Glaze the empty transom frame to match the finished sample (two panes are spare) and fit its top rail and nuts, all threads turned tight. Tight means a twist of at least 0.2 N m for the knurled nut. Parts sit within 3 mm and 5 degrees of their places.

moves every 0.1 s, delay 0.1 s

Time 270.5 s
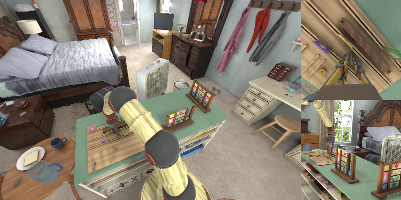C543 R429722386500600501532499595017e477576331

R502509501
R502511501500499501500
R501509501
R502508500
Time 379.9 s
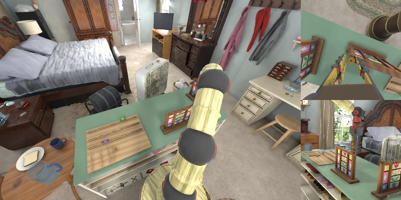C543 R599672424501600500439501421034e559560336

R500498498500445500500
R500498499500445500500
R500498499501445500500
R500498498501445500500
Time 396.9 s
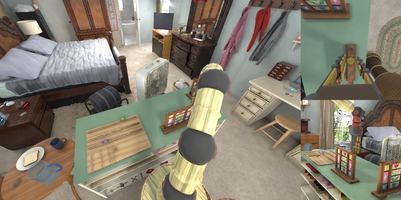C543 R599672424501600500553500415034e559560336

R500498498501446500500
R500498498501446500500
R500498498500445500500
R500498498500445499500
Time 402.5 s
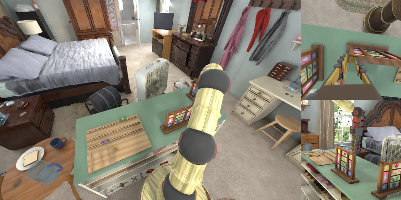C543 R599673424500600500411500454024e560560336

R502499498500551500500
R502499498500533500500
hold
hold
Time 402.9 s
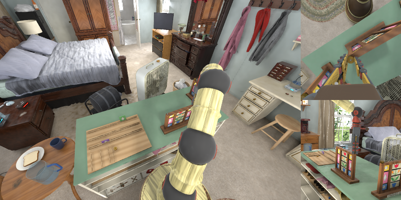C543 R599673425500600501401500512024e560560336

hold
R502498498500500500510
hold
hold
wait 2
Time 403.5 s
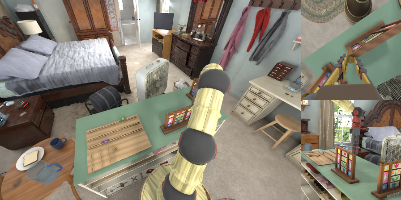C543 R599673424500600501401500512025e560560336

R499499498
R498498498500488499500
R498498498500467499500
R499498498500451500500
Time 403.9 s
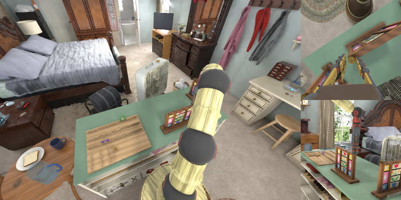C543 R599673424501600501400501506034e559560336

R500498498500446500500
R501498499500447500500
R500498499500447500500
R500498498500446500500
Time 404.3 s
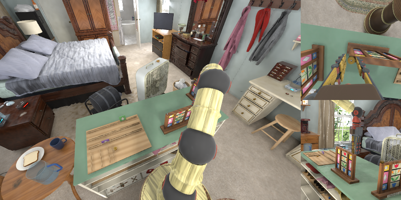C543 R599673424501600500423501437034e559560336

R500498498501446500500
R500498498501446500500
R500498498500446500500
R500498498500446500500
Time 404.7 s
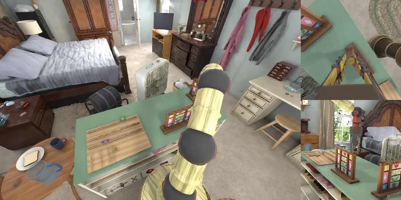C543 R599673424501600501491501400034e559560336

R500498499500447500500
R500498499500447500500
R499498498500446499500
R499499498501446500500
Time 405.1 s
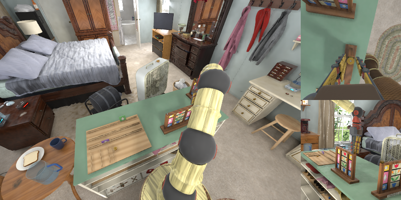C543 R599673424500600500564500423034e559560336

R499498498501446500500
R501498498500447500500
R500498499500447499500
R500498499500446500500
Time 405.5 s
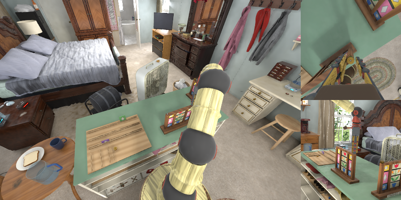C543 R599673424500600500600500492034e559560336

R499498498500446500500
R500498498501446500500
R500498498501446500500
R500498498500447500500
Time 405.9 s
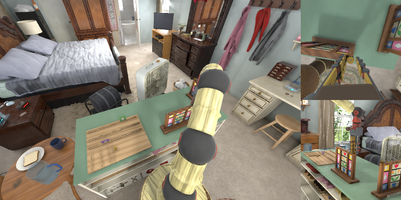C543 R599673424500600500575500566034e559560336

R500498499500447499500
R500498499501446500500
R499498498501446500500
R500498498500446500500
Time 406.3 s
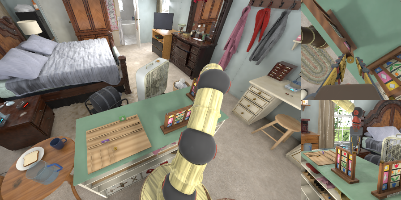C543 R599673424501600500506500600034e559560336

R500498498500446499500
R500498499500458500500
R499498498500479500500
hold
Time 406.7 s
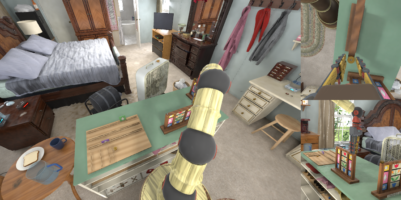C543 R599673424501600500438501578034e559560336

hold
hold
R500498499501501500466
hold
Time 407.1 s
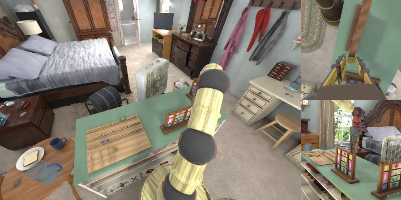C543 R599673424501600500434501575034e559560336

R500498498500500500500
hold
hold
hold
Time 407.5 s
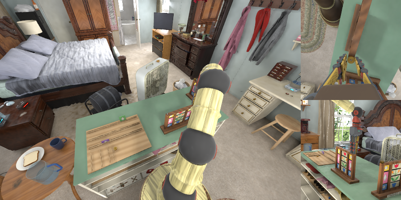C543 R599673424501600500434500576025e559560336

hold
hold
R501498498500512500500
R501498498500534500500
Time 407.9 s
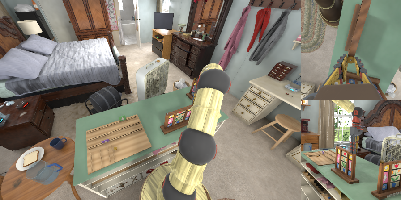C543 R599673424501600500436500577024e559560336

R500498498500550500500
R500498498500555500500
R500498498500555500500
R500498498500555500500
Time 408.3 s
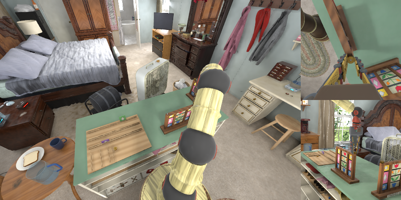C543 R599673424501600500501500600024e559560336

R500498498500555500500
R500498499500555500500
R500498499500555501500
R500498499500555501500
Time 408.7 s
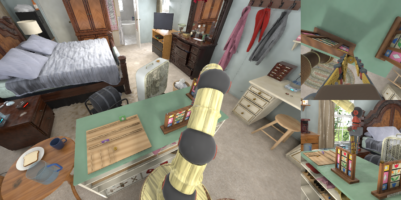C543 R599673424501600500573499568024e559560336

R500498500500555500500
R500498500500555500500
R501498500500555500500
R501498500501555500500
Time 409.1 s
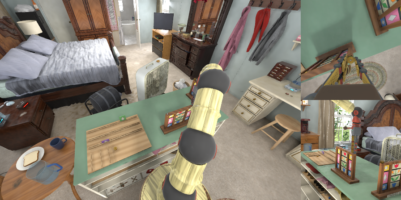C543 R599673424501600500600499494024e559560337

R501499500501555500500
R501499500501556500500
R501499500501544500500
R502498500501522500500
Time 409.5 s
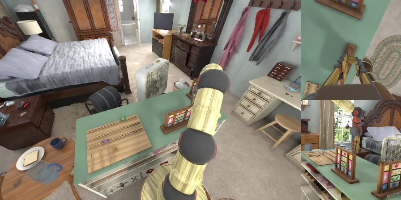C543 R599673424500600500566500425024e560560337

hold
R502498500500502499500
hold
hold
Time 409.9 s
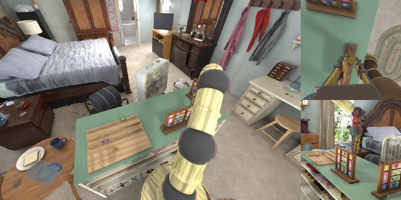C543 R599673425500600500558500419024e560560337

R502498499501518499500
R502498499501532499500
R501498499500525500500
hold
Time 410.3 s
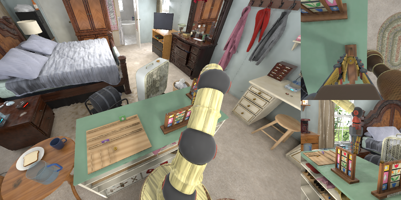C543 R599673424501600500534500406025e559560336

hold
R501498499501501499500
hold
hold
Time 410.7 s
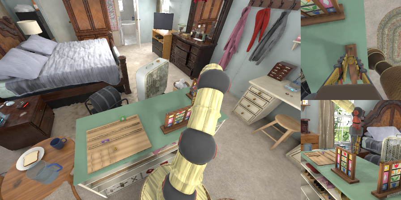C543 R599673424501600500530500405024e559560337

R501498499501517500500
R501498499501532500500
R501498500500525500500
hold
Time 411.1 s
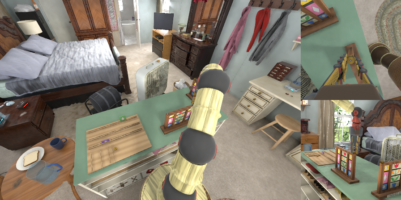C543 R599673424500600500503500400025e560560336

hold
hold
R502498499501517499500
R502498499501532499500
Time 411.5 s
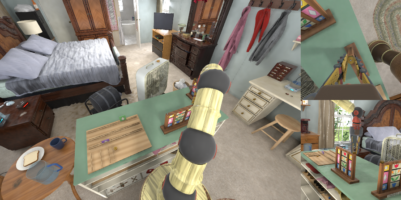C543 R599673424500600500497500400024e560560337

R502498499500525499500
R502498499500510500500
hold
hold
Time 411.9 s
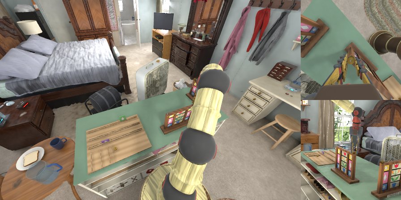C543 R599673424500600500469500405024e559560337

R501498499501518499500
R501498499501532499500
R501498500500525499500
hold
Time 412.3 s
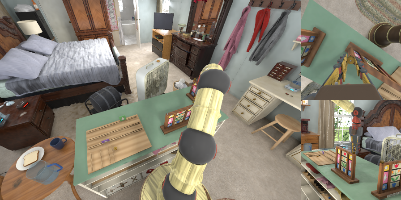C543 R599673424500600500444500417025e560560336

R501498499501502500500
hold
hold
R502498499500500499512
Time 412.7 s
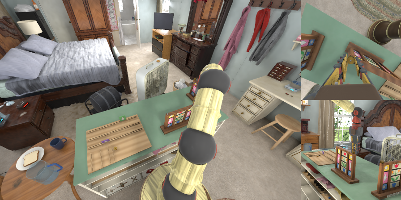C543 R599673424500600500441500419024e559560337

hold
hold
hold
hold
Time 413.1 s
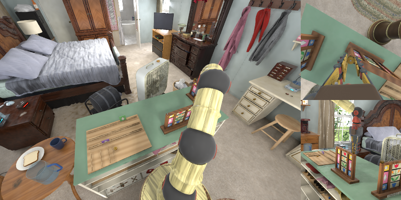C543 R599673424500600500441500419025e560560337

hold
hold
hold
hold
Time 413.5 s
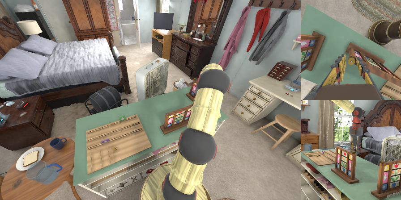C543 R599673424501600500441500419036e559560336

R499498499
hold
hold
R500498498
R500497498501500500507
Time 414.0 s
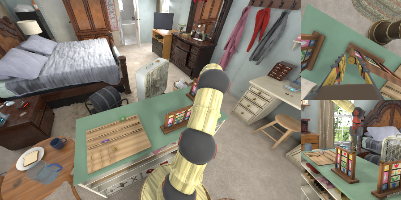C543 R599673424501600500441500419036e559560336

R500493498
R500487498
R500476498
R499466498
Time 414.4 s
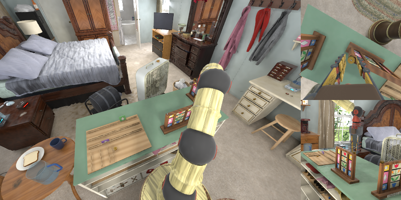C543 R599671424501600501441501419037e559559335

R499455498
R499449498
R500443499
R500442498
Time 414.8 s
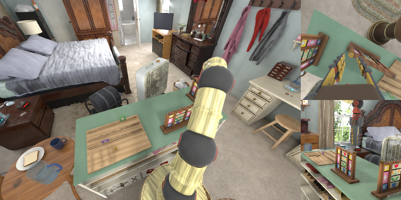C543 R599654424501600501441501419043e557554331

R498444498499498500500
R495449496499496500500
R489461494500492501500
R482474490500487501500
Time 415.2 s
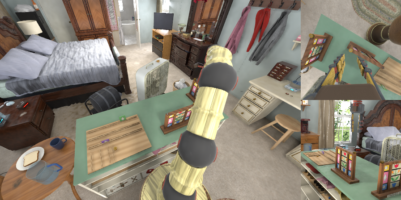C543 R598631424501600501443501418043e554549327

R473491486500479500500
R465505482500473500500
R458517480499469500500
R455524479500467500500
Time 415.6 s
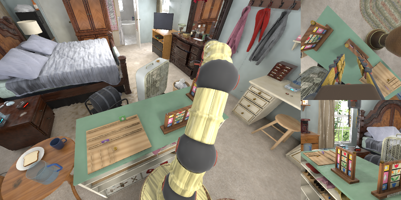C543 R587626419501600501469501405043e549544321

R454527479500466500500
R454526478500465500500
R454525478500465501500
R454526478500465501500
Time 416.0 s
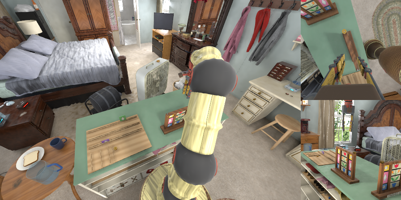C543 R568637411501600501519501402043e541540312

R454526478500465501500
R454526478500465500500
R454526478500466500500
R454526478500466501500
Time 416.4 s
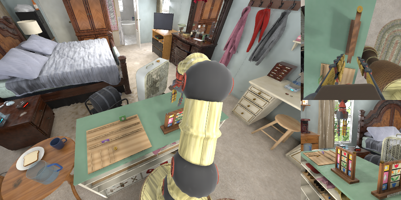C543 R549649403501600501565500424043e535538306

R455526478499465501500
R455525478500465501500
R454526479500465501500
R454526478500465501500
